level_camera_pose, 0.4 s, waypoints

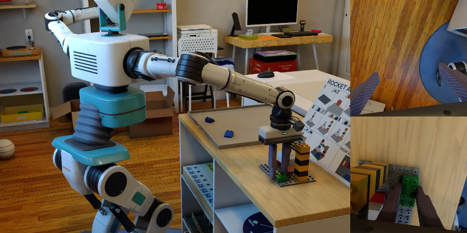R 322 617 1230, 1 100 0, -96 1 -26, 31. L -353 404 2232, 0 100 0, 67 0 -74, 128. Base. Camera 640, -1 32 95, 100 3 0
R581654557501600500404501474031 L412601808500600500567500426128 B500500500

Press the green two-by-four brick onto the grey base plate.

R580654558499600501404500474050 L412600808500600500567500426128
